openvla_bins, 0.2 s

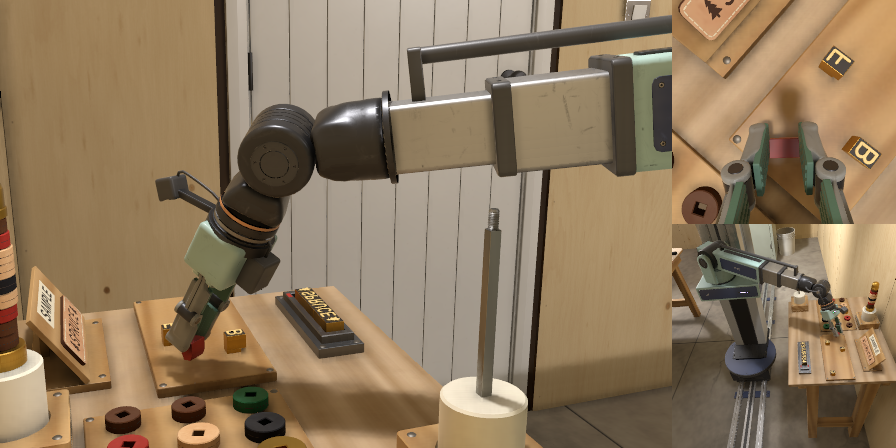R -152 110 794, -44 78 44, 47 -21 86, 21. Base. Camera 1140, 0 -97 -24

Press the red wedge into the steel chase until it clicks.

145 106 157 126 156 133 0 128 128 128
